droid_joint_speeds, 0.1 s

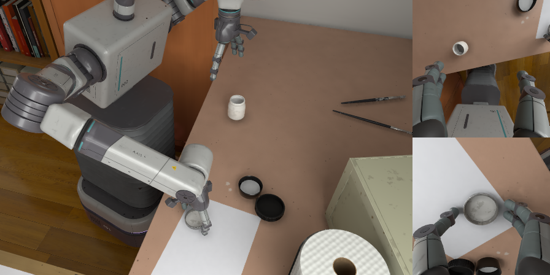R joints -29 135 24 92 -57 63 49, 607 -336 837, -1 0 -100, -88 47 1, 82, tips 0 -50 146, 12 49 147, -12 49 147. L joints 145 23 -100 88 -55 98 -26, 490 15 1109, 0 0 -100, 0 -100 0, 126, tips 0 75 145, 12 -74 147, -12 -74 147. Torso joints 131. Camera 919 -801 1728, -36 60 -71, 85 53 1

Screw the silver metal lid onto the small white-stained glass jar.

[0.02, 0.00, 0.00, 0.01, 0.01, 0.02, 0.00, 0.41, 0.000, 0.030, 0.000, 0.000, -0.026, -0.001, 0.000, -0.025, -0.001, 0.00, 0.00, 0.00, -0.01, 0.00, 0.00, 0.00, 0.00, 0.000, 0.000, 0.000, 0.000, 0.000, 0.000, 0.000, 0.000, 0.000, 0.000]
